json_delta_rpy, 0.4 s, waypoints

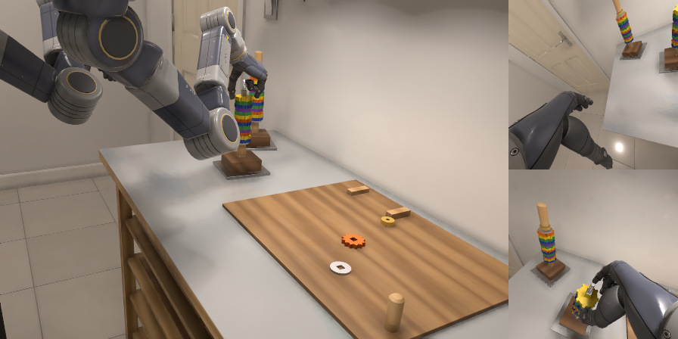R 638 -209 224, 24 27 -93, 73 -68 0, 38, tips 15 11 125, 15 83 126, 6 44 74, -10 41 63, -22 39 57. L 489 163 240, 0 0 -100, -100 0 0, 96, tips 15 12 123, 21 -106 124, 4 -106 125, -13 -107 122, -28 -104 102. Base. Camera -504 -727 501, 86 36 -37, 40 -91 5

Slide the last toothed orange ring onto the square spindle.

{"right": {"position": {"x": -74.7, "y": -93.5, "z": -16.4}, "rotation": {"roll": 0.1, "pitch": -0.2, "yaw": -8.3}, "grip": 0.41, "thumb": {"thumb_x": -0.2, "thumb_y": -1.2, "thumb_z": 0.0}, "index": {"index_x": 0.0, "index_y": 1.0, "index_z": 0.0}, "middle": {"middle_x": 0.0, "middle_y": -0.3, "middle_z": -0.3}, "ring": {"ring_x": 0.0, "ring_y": -1.1, "ring_z": 2.6}, "little": {"little_x": 0.6, "little_y": 0.0, "little_z": 2.2}}, "left": {"position": {"x": -0.3, "y": -0.3, "z": 0.2}, "rotation": {"roll": 0.0, "pitch": -0.1, "yaw": 0.0}}, "base": {"forward": -0.2, "left": -0.1, "turn_left": 0.0}}
